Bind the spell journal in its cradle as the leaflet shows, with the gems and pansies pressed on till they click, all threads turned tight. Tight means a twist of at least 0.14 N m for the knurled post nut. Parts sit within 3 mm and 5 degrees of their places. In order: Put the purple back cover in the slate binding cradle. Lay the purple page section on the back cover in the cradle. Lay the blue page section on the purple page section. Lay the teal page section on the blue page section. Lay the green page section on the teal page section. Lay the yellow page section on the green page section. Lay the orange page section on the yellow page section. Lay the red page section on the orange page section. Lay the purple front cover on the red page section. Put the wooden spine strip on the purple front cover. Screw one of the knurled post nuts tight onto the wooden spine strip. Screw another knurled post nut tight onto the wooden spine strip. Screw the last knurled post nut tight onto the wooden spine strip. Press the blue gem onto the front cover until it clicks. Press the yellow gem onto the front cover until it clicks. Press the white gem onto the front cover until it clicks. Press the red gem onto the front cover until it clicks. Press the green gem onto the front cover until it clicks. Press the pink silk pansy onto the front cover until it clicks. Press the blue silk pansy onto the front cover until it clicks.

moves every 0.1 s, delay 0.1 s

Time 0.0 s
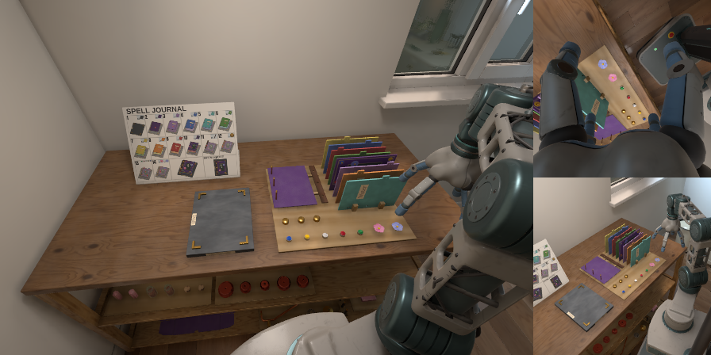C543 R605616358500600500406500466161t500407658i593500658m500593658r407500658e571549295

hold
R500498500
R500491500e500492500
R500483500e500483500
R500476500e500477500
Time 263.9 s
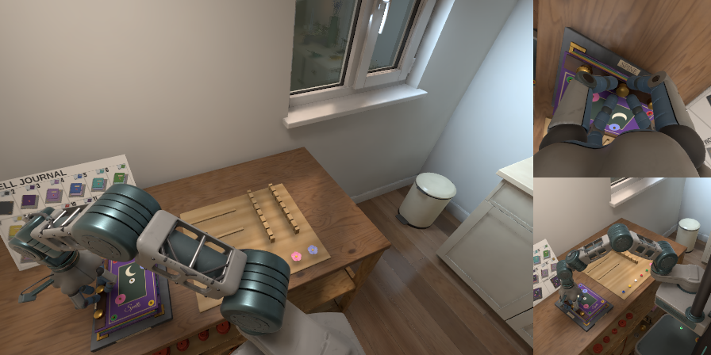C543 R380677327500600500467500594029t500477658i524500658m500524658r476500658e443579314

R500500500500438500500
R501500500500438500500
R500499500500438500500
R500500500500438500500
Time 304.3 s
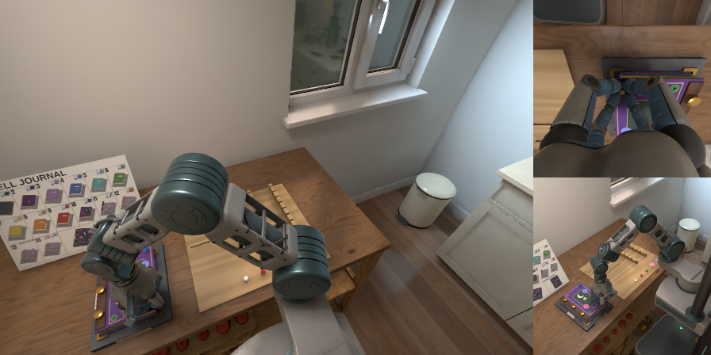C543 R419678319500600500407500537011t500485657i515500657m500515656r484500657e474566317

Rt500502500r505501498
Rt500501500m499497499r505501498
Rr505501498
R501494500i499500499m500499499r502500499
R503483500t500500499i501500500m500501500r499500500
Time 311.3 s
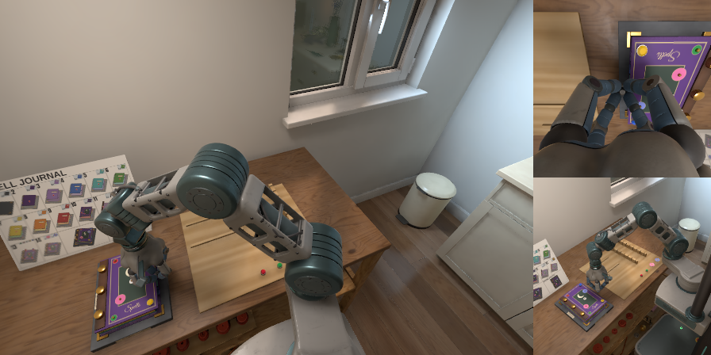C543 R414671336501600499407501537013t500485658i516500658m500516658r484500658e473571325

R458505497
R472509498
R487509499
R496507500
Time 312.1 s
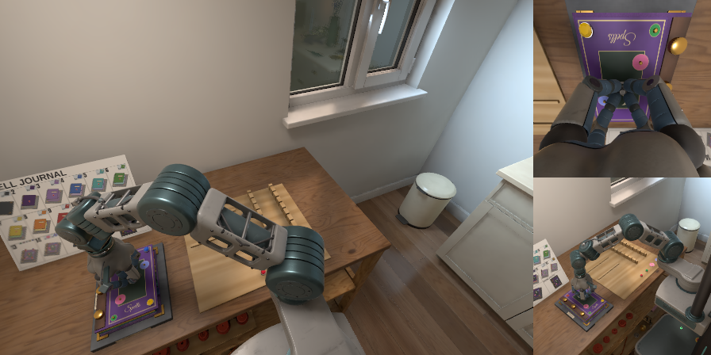C543 R398675335500600500407500537013t500485658i516500658m500516658r484500658e462578324

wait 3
R501502501t500505497i494500497m499492496r508501496
R501504501t500506497i493500497m499491496r509501496
R501505501m499491496
R500504500m499491496
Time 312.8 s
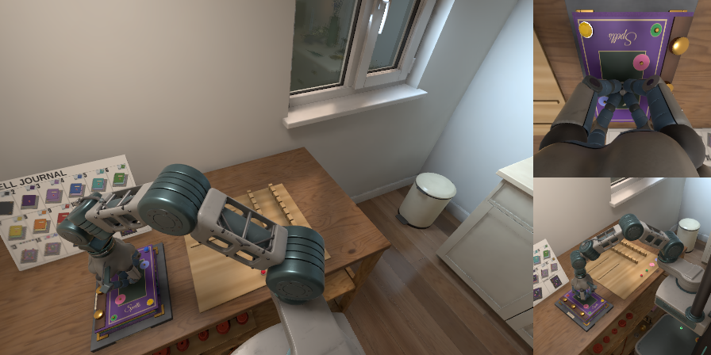C543 R399676335500600500407500537012t500486658i516500658m500516658r485500658e462578324

R500504500m499491496
R500504500
R500505500
R500506500
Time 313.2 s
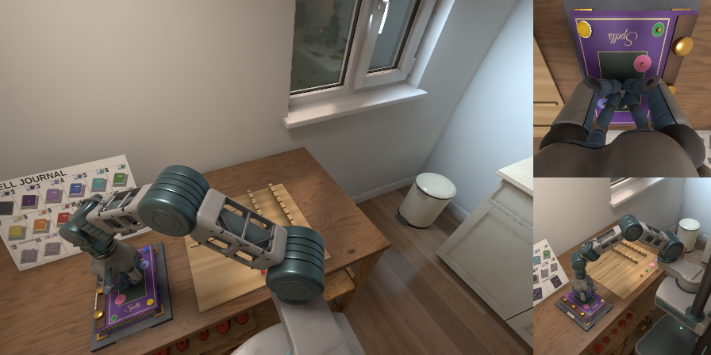C543 R399678335500600500407500537011t500486658i516500658m500516658r485500658e462579325

hold
hold
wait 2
R500501500
R500497500
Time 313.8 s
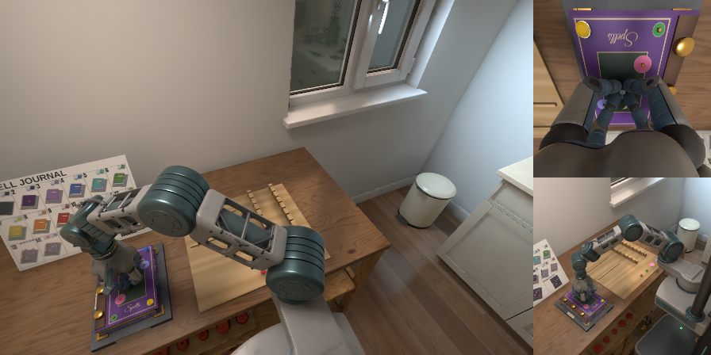C543 R398678335499600500407500537011t500486658i516500658m500516658r485500658e461579325

hold
hold
R500499500
hold
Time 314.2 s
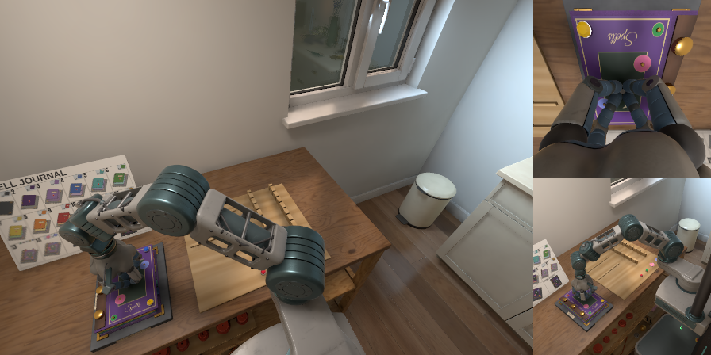C543 R399677335500600500407500537006t500488657i514500657m500513657r488500657e462578324

hold
R503489500t500501500i498500499m500497499r502500499
R508479501500499500500t500499500i501500500m500501500r499500500
R527481504500497500500t500493500i507500500m500507500r493500500e527484503
R546491506500497500500t500491500i508500500m500509500r491500500e539482505
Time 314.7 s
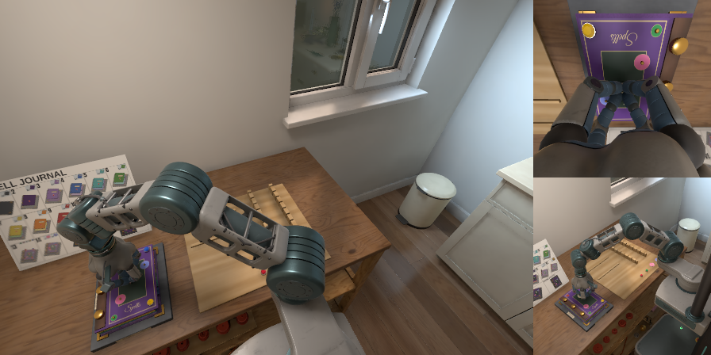C543 R400673335500600500407500537005t500488657i513500657m500512657r488500657e464576324

R557497507500497500500r492500501
R559499507500497500500t500496501m500504501
R560500507499496499500
R561500507499496499500
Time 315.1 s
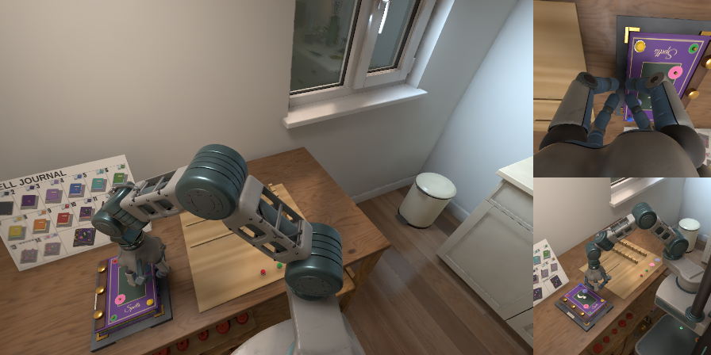C543 R421671338499600501405499533022t500479657i521500657m500521657r480500657e482567326

R561500507500497499500
R560500507500497499500
R559500507500497499500
R560500507499496499500
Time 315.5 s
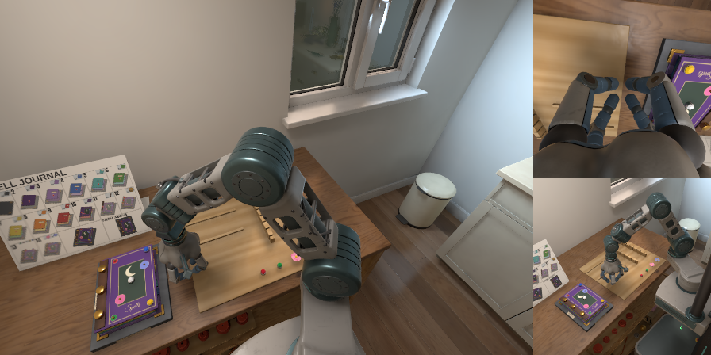C543 R446671341499600500404499528024t500479658i521500657m500521658r479500657e500560326

R560500507499496499500
R560499507500497499500
R559500507500497499500
R558501507500497499500
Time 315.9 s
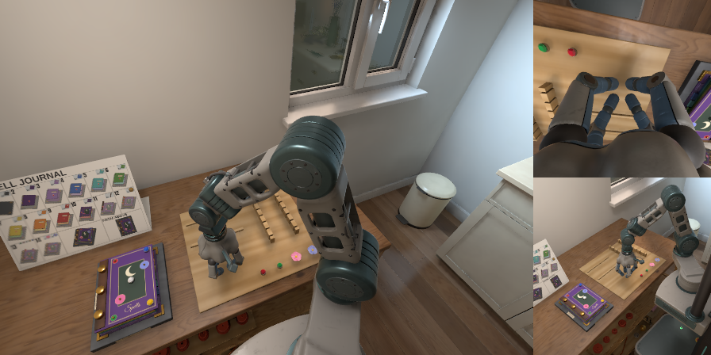C543 R474671344499600500402499522024t500479658i521500657m500521658r479500658e523553324

R550507506500497499500
R539515505500497499500
R526522503500497499500e505507504
R517524502500497499500
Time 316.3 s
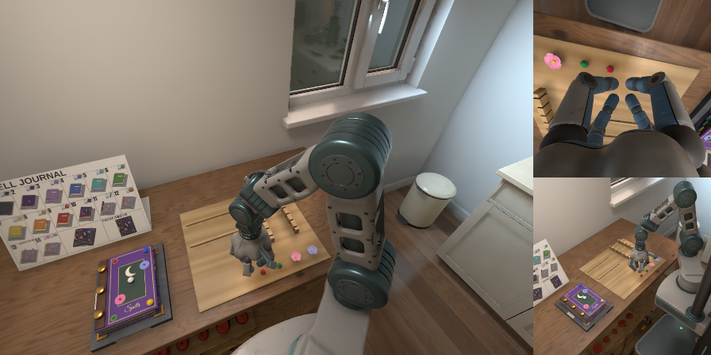C543 R493675347500600500402500518024t500479658i521500657m500521658r479500658e531553324

R511522501500497500500
R507518502500497500500
R505512501500498500500
R504507500500499500500
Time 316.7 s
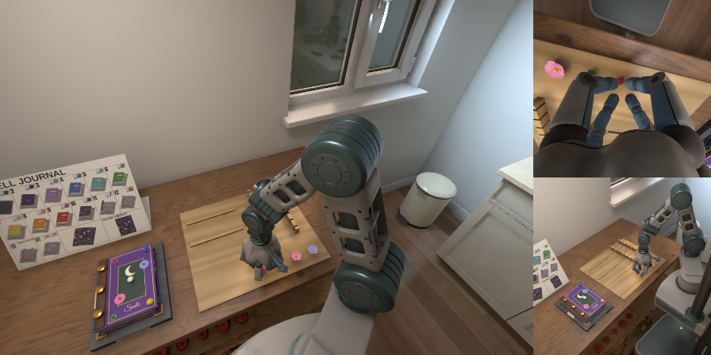C543 R497682347500600500401500514024t500479658i521500657m500521658r479500658e528555326

hold
hold
hold
hold
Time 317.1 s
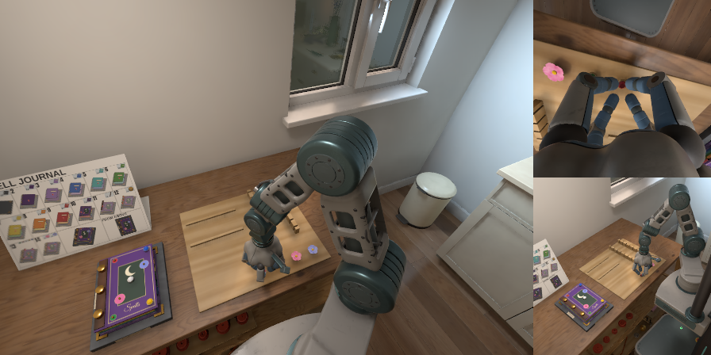C543 R498684347500600500401500513024t500479658i521500657m500521658r479500658e527556327

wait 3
R500508500
R499516501
R499516501
R499511500
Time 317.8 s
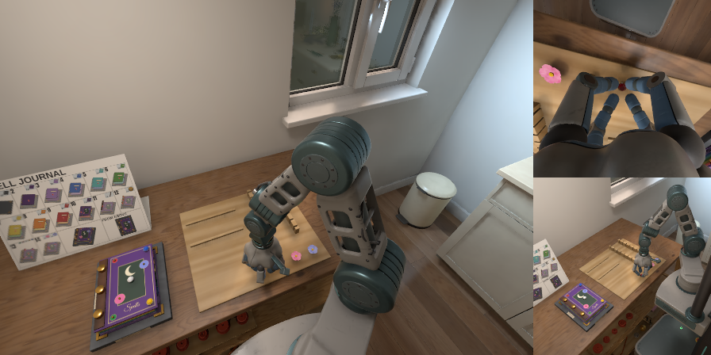C543 R498688347500600500401500513024t500479658i521500657m500521658r479500658e523558330

hold
hold
R500501500500499500500
Rt500505500i496500500m500495500r505500500
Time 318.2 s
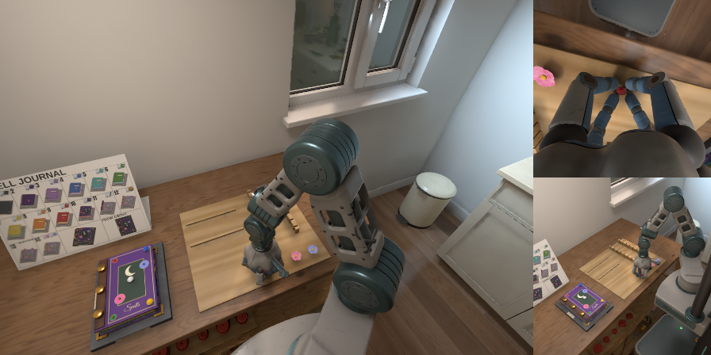C543 R498690347500600500401500513023t500479658i521500657m500521658r479500657e522559331

hold
Rt500506500i496500500m500494500r505500500
Rt500506500i496500501m500494500r505500500
Rt500506500i496500500m500493499r505500500
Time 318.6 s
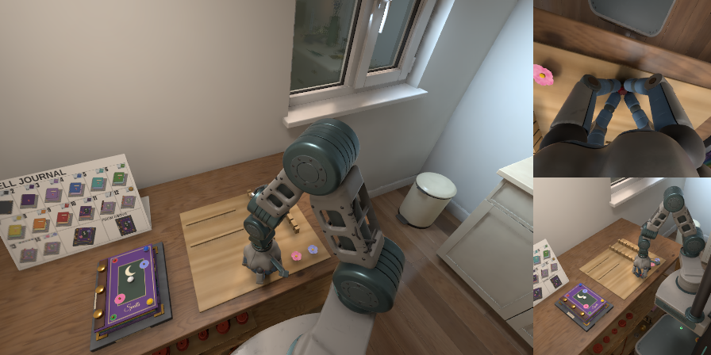C543 R497690347499600500401499512015t500484658i518500657m500518658r483500658e522559331

Rt500502499i499500499m500497498r502500499
Ri498500498m500496497r502500498
hold
hold
Rm500496499
